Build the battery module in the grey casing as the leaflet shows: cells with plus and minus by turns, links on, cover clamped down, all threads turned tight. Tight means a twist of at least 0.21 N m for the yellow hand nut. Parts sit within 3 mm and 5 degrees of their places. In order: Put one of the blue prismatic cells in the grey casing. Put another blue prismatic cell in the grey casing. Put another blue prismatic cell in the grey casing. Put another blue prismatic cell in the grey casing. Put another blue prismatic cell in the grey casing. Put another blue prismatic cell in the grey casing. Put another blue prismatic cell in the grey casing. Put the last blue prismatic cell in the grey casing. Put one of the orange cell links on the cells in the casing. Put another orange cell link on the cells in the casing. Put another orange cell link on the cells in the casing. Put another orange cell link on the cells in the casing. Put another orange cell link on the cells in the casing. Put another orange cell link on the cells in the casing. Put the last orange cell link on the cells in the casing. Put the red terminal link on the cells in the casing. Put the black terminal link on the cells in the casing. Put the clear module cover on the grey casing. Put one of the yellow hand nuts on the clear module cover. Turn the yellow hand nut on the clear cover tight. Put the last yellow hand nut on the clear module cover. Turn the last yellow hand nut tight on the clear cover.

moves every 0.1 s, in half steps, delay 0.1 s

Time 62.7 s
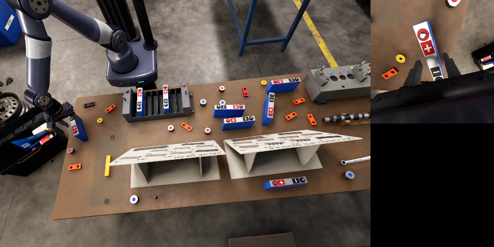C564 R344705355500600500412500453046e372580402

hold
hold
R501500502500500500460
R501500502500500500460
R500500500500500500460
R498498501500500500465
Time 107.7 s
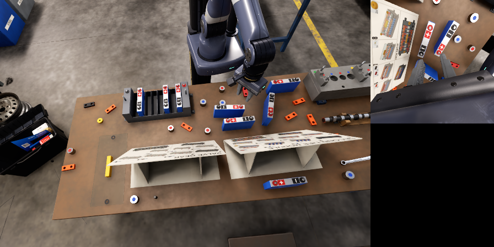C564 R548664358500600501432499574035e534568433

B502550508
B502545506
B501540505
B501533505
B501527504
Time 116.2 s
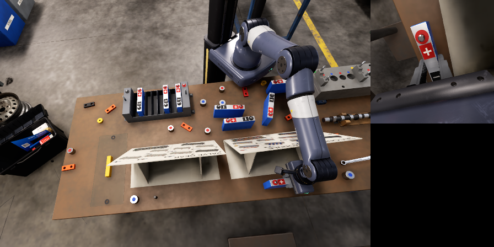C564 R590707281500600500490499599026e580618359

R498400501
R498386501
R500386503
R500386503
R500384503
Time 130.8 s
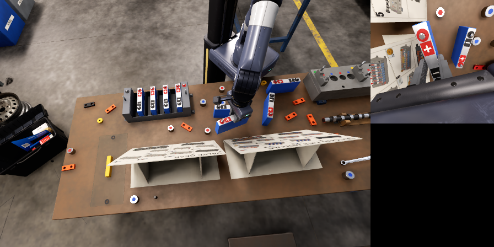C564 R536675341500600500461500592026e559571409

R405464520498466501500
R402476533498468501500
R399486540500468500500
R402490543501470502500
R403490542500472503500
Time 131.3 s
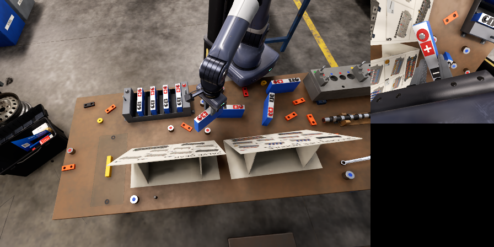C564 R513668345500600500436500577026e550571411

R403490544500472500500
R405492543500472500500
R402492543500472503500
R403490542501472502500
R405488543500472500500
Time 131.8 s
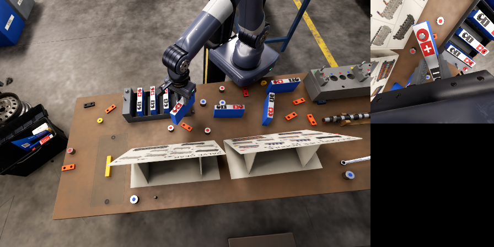C564 R483666358500600500416500554026e539574413

R406490542498472501500
R405490543500472503500
R402490543501472502500
R403490542500472500500
R403490542500470500500
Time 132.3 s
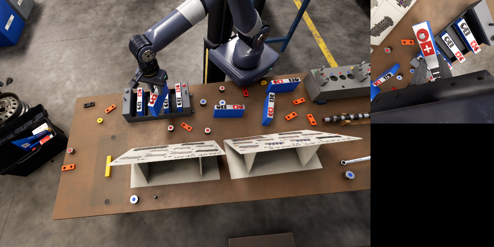C564 R455665369500600500405500530026e524581413

R406490542500472503500
R405494543500472503500
R406502542500472500500
R414522536500474500500
R431540528500480503500
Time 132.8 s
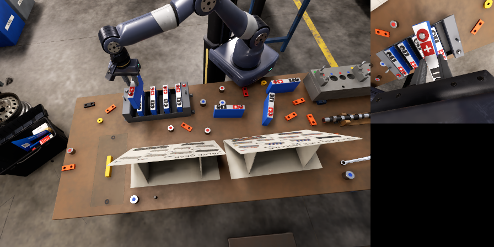C564 R428665381501600500400501502026e505596415

R461542518500488503500
R488532507
R500516500
R503502498
hold
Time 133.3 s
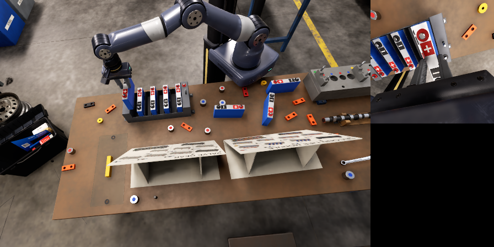C564 R418676386500600500400500492026e497607415

hold
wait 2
R504492499
R506492498
hold
hold
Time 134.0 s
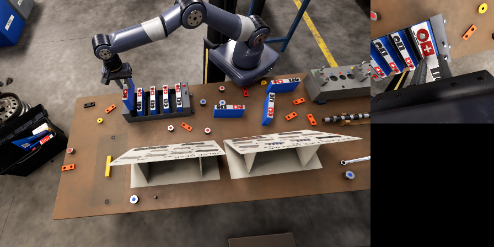C564 R418675385500600500400500492026e497606415

hold
R503502500
R504510502
R504520502
R501528502502498499500
R501538502
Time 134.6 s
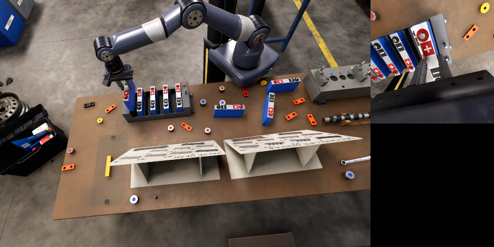C564 R418679385500600500400500492026e497607415

R503546500
R503548500
R503548500
R504548499
R503542500
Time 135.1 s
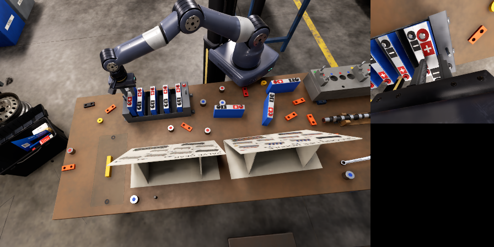C564 R418693385500600500400500491026e495611414

R503530500
R503518500
R503506500
hold
hold
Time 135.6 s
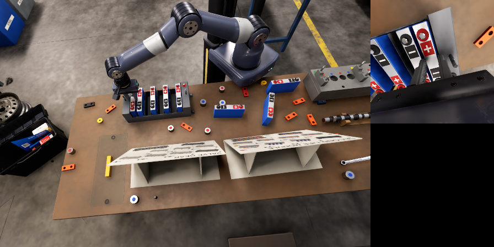C564 R418702385501600501400501492026e493614414

R503498500501500502510
R503498500501500502509
R504498499500500500500
hold
hold
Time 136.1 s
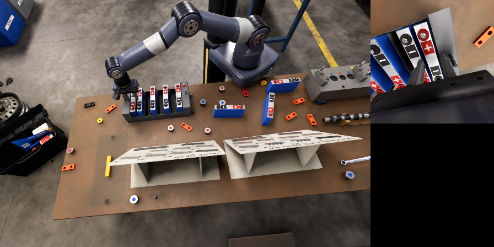C564 R418701385500600501400500492035e493614413

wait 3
R503480500
R507462500500498500500
R530444497500492500500
R555438493500484500500
R578452490500474500500
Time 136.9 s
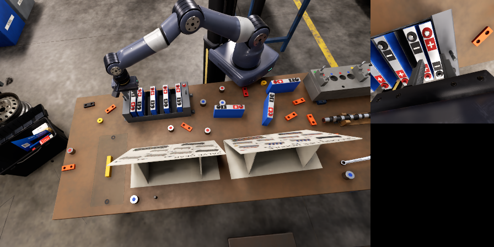C564 R421694385500600501401500489035e496609414

R595472490500468500500
R606486487500466500500
R606496487500466500500
R606502487500464497500
R607502488500464497500
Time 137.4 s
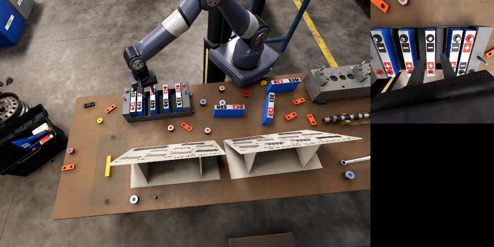C564 R443687382499600500407500464035e513588415

R607502488500466500500
R606502487500466500500
R606502487500464500500
R606502487499464498500
R606502487499466498500
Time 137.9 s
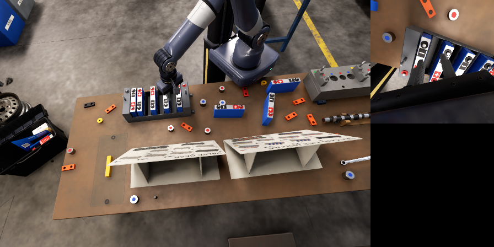C564 R475688378499600500427500432035e530577416

R606502487502466499500
R604502488502464499500
R606502487499464498500
R603502486499466498500
R603502486500466500500
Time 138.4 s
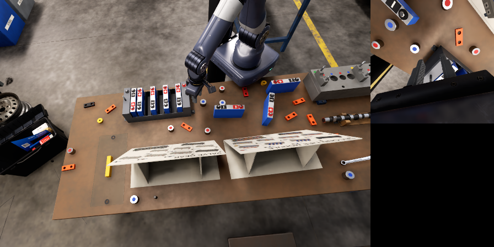C564 R501689375500600501451500413035e546570418

R604504488500464500500
R604506488499464498500
R597510486499468498500
R589516487500472497500
R564522491502478499500
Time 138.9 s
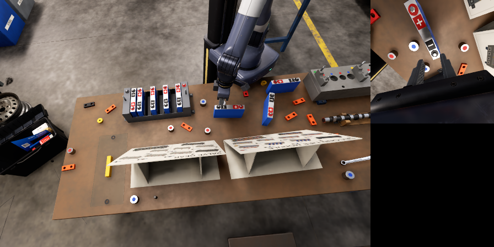C564 R532690371499600500485500401035e558567420

R534524494500488500500
R513516497499496498500
hold
hold
hold
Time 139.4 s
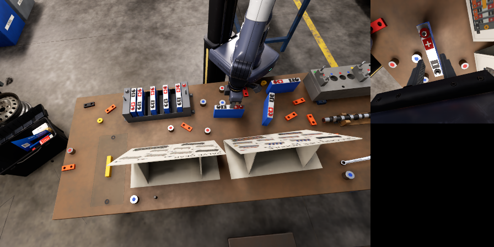C564 R541695370500600500496500400035e560568417

hold
R497500500
R497502500
hold
hold
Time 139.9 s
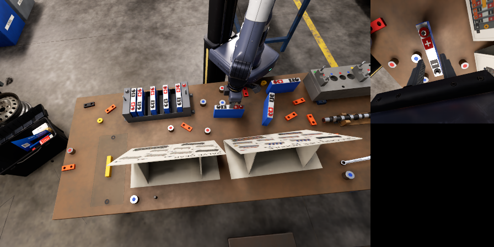C564 R541695370500600500496500400035e559568417

hold
R500510503500500500511
R500522503
R498534501
R500538500
R501532502
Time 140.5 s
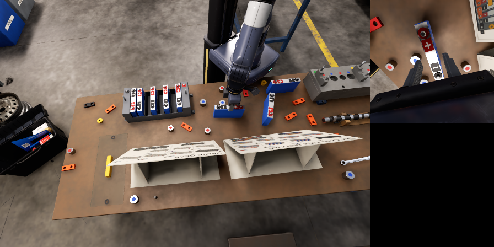C564 R541701370500600500496500400046e558569413

R501522502
hold
R500502500
hold
hold
R500498500500500500460
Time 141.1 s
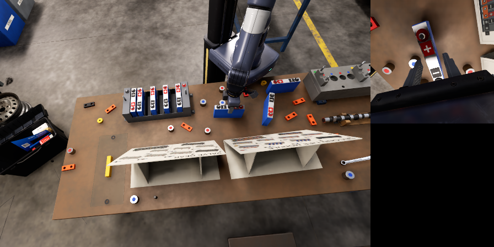C564 R541705370500600500496500400046e556571408

R500498500500500500460
R500500500500500500460
hold
hold
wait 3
R500484500
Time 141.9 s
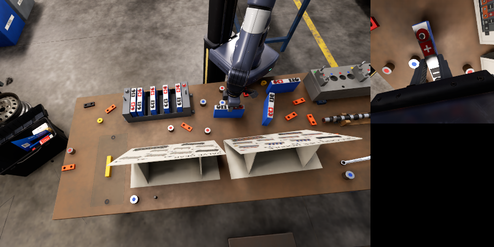C564 R541705370500600500496500400026e556571408

R500462500
R500434500
R500406503
R494392502498502501500
R484390502498506501500
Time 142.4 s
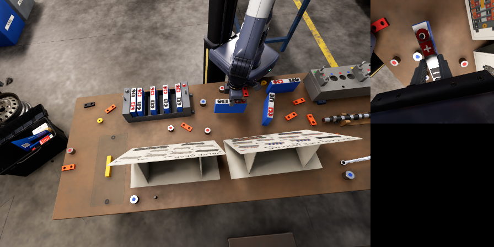C564 R541689370500600500496500400026e560567420

R464400505500514500500
R443412508500522500500
R423432511500530500500
R411454513498534501500
R407474514498536501500
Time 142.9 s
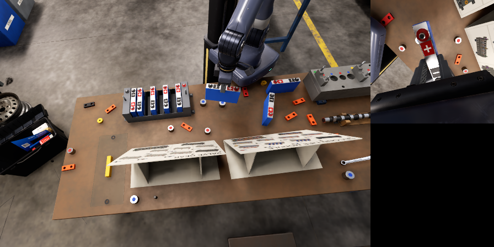C564 R526666373500600500476500403026e565564434

R405482515500538500500
R403486514501538502500
R404486513501536502500
R407486514498536501500
R405486515498538501500
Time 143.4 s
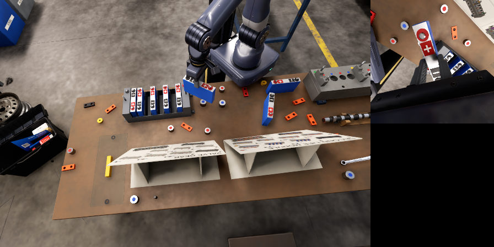C564 R501663376500600500444500417026e556565429

R405486515500538500500
R408486515500536500500
R405486515501536502500
R408486515501536502500
R410486514498538501500
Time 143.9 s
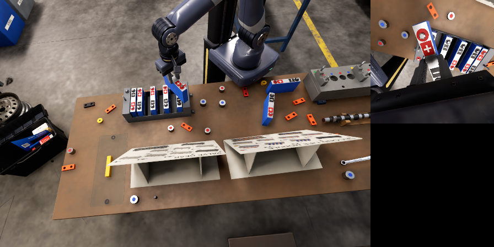C564 R474660381500600501419501442026e542570424

R407484514498538501500
R405486515500536500500
R408490515501536502500
R410504514500536503500
R414524513498534501500
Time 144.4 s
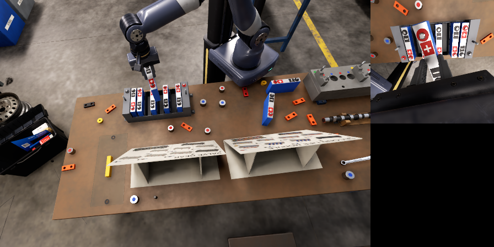C564 R448658385500600500404500474026e525578420

R433552511500528500500
R458568507501518502500
R482560503
R498544501498502501500
R504518499
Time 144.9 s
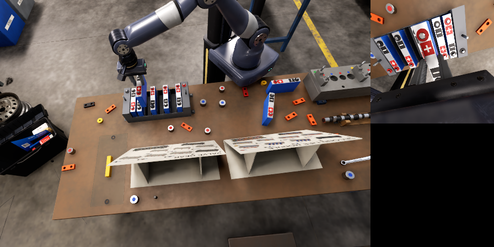C564 R434674387500600500400500492026e510590418

R504502499
hold
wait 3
R504492499
hold
hold
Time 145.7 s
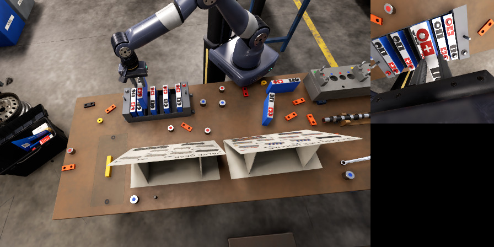C564 R435676387500600500400500492026e510590418

hold
R504502502502500499500
R504512502
R504520502
R504526502
R503536500
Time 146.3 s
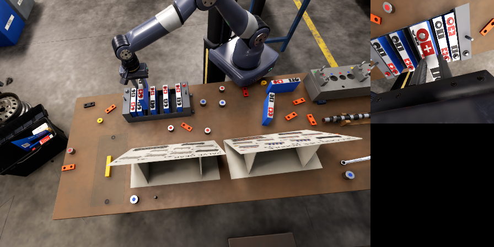C564 R435679387500600501400500492026e509591417

R503546500
R503550500
R503548500
R503548500
R503540500
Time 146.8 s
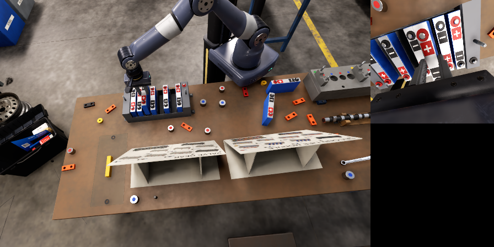C564 R435693387500600500400500492026e505595416

R503530500
R503518500
R503506500
hold
hold
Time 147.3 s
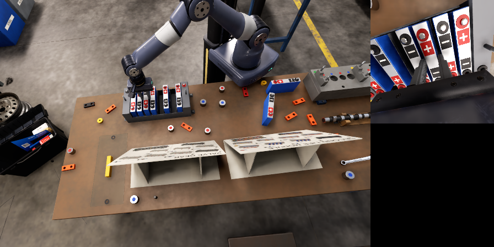C564 R435702387500600500400500492026e503599415

R503496500500500500520
hold
hold
hold
hold
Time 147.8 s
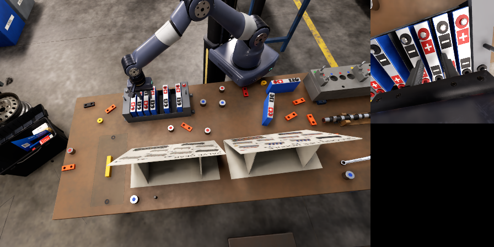C564 R435701387500600500400500492045e503599415

hold
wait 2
R504482499
R509462498
R529442498501502502500
R555436496500504500500
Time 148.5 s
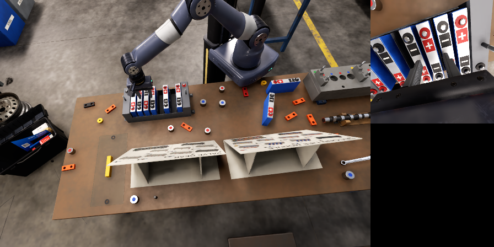C564 R436698387500600500400500492046e504597415

R580446492500504500500
R597466491500506500500
R607482488500506500500
R610492489500506500500
R607496491502508499500
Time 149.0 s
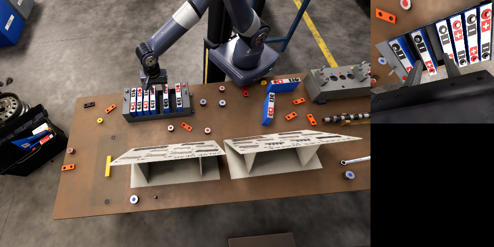C564 R458686385500600501400500497046e522581417

R608496490500508497500
R607498488499506498500
R605498489500506500500
R605496489500506500500
R605496489499506498500
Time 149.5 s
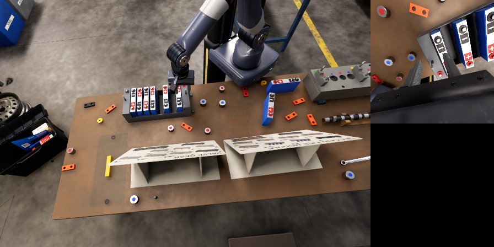C564 R487685382500600501400499504046e540571420

R608498490499506498500
R605498489500508500500
R607498488502508499500
R604496488500506497500
R605496489499506498500
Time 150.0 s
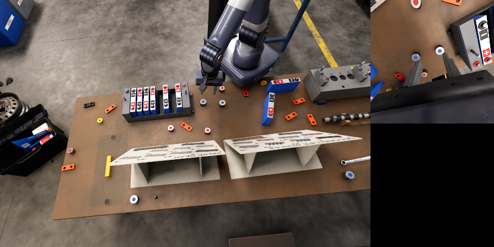C564 R517685379499600501401499510046e555566425

R607498488499506498500
R604498488499506498500
R604496488499506498500
R607496488500506497500
R606498487500508497500
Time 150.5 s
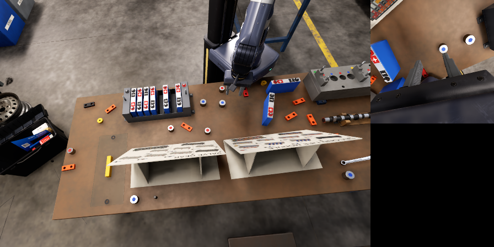C564 R546684376499600500401499516046e566564432

R607498488499508498500
R604498488499506498500
R606502487500506497500
R603510486500506497500
R594530488499506498500
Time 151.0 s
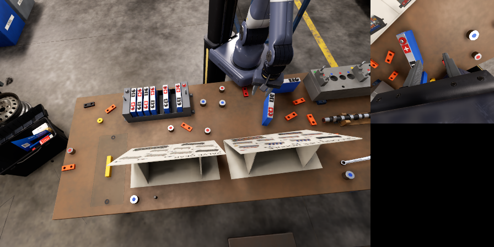C564 R575684373499600501403499523046e570564432

R577546489499506498500
R544548491
R518540494
R503524498
hold
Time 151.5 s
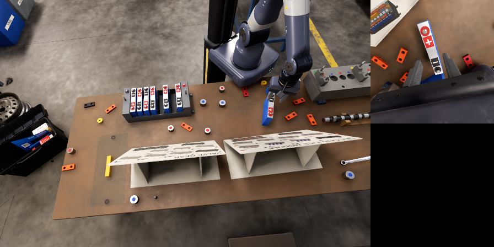C564 R592694372499600500404499526046e577567419

R500500500
hold
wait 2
R497500500
R494500499
hold
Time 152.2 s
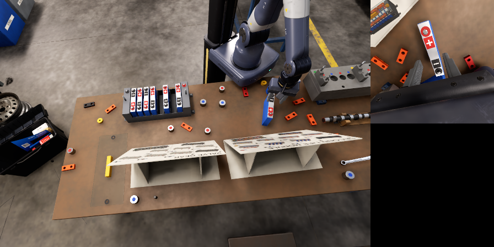C564 R592695371500600500404500526046e577567418

hold
hold
R500512500
R498524501
R498532501
R498534501
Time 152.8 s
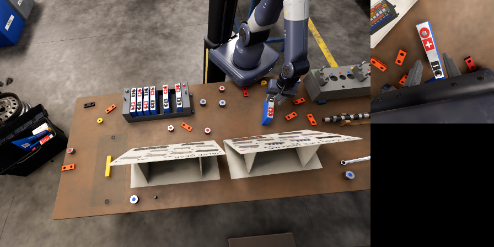C564 R591698371500600500404500526046e578568415

R498530501
R498520501
R500510500
hold
hold
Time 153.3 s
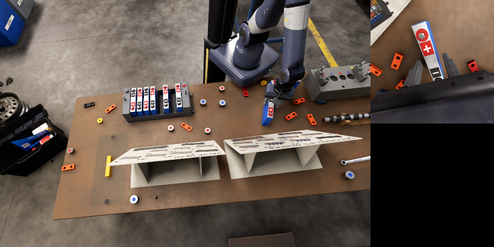C564 R591705372500600500404500526046e580571408

hold
R498500501500500500460
R498500501500500500460
R498500501500500500460
R500498500500500500463
hold
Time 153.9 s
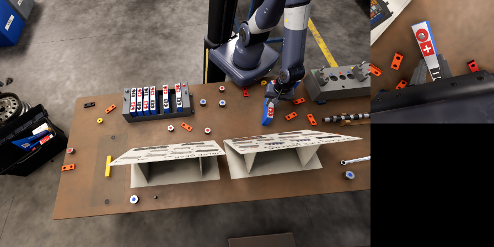C564 R591705372500600500404500526028e580571408

hold
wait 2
R497482500
R496460501
R488432501
R475410504500498500500
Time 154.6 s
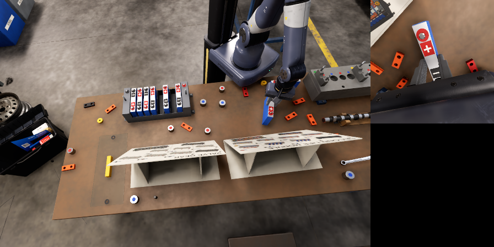C564 R591701372500600500404500526026e579569412

R452406507500496500500
R430418511499494498500
R411436513499492498500
R403454514498492501500
R395466515500492503500
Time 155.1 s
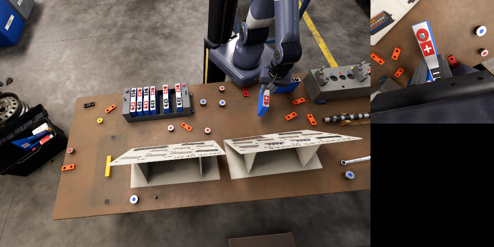C564 R576680374501600500402501522026e570564435

R394472516501492502500
R391474516500492500500
R390474514498492501500
R391474516500492503500
R391474516501490502500
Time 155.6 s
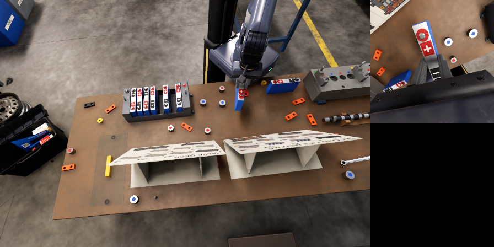C564 R547673378501600500401501514026e569563442

R390474514500490500500
R388474515500492500500
R391474516500492503500
R391474516500492503500
R390474514500492500500
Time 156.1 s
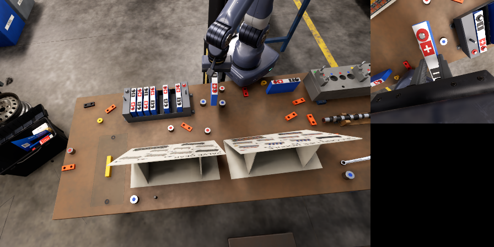C564 R518666382501600500400501506026e565564437

R390474514500490500500
R390474514501490502500
R391478516500492503500
R391492516498492501500
R398510515500492500500
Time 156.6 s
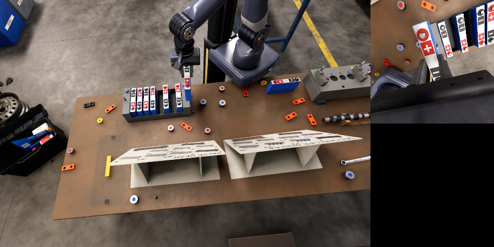C564 R488660386501600500400501497026e551566430

R416542512501494502500
R445566507500496503500
R472564504
R493546500500498500500
R502522499
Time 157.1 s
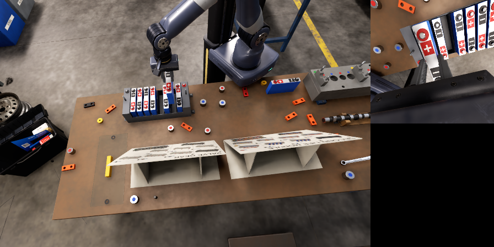C564 R468673389500600500400500492026e534573424

R503504500
hold
R503494500
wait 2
R504494499
hold
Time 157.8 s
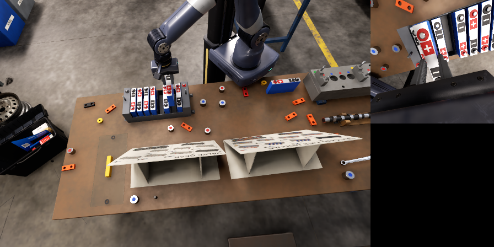C564 R468676389500600500400500492026e533573423

hold
hold
R504502502503502500500
R505510504
R505518504
R502522503
